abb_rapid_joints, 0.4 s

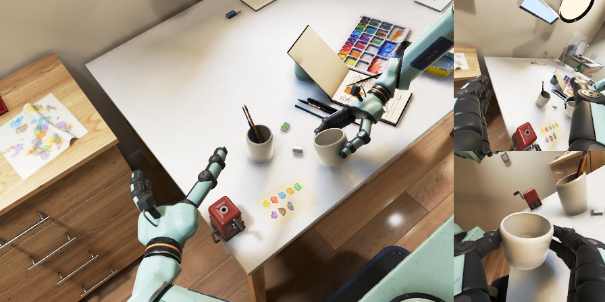R joints 7 47 -8 112 41 80 -57, 511 -42 86, -7 96 -27, 84 -9 -53, 81, tips 0 -58 177, 15 45 176, -15 46 177. L joints 32 2 -8 120 55 73 -41, 561 373 345, 77 -58 -25, -50 -80 34, 152, tips 0 92 177, 15 -91 178, -15 -91 178. Torso joints 408. Camera 165 466 975, 49 -26 -83, -60 -80 -10
T_ROB_R: MoveAbsJ [7.5,47.2,-7.9,111.8,40.6,80.1,-57.5], vmax, fine, tool0;
T_ROB_R: g_MoveTo 81.2;
T_ROB_R: Set_thumb [0.0,-57.9,176.9];
T_ROB_R: Set_index [15.2,45.3,176.5];
T_ROB_R: Set_middle [-15.2,46.4,176.9];
T_ROB_L: MoveAbsJ [32.0,2.0,-8.2,119.6,55.5,72.5,-40.8], vmax, fine, tool0;
T_ROB_L: g_MoveTo 152.3;
T_ROB_L: Set_thumb [0.0,92.1,176.5];
T_ROB_L: Set_index [15.2,-90.6,178.0];
T_ROB_L: Set_middle [-15.2,-90.6,178.0];
Set_torso [408.1];

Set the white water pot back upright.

T_ROB_R: MoveAbsJ [15.6,48.1,-1.5,118.9,50.3,70.0,-90.6], vmax, fine, tool0;
T_ROB_R: g_MoveTo 66.5;
T_ROB_R: Set_thumb [0.0,-47.6,176.7];
T_ROB_R: Set_index [15.2,37.1,175.4];
T_ROB_R: Set_middle [-15.2,37.1,175.6];
T_ROB_L: MoveAbsJ [32.0,1.9,-8.2,119.7,55.5,72.4,-40.8], vmax, fine, tool0;
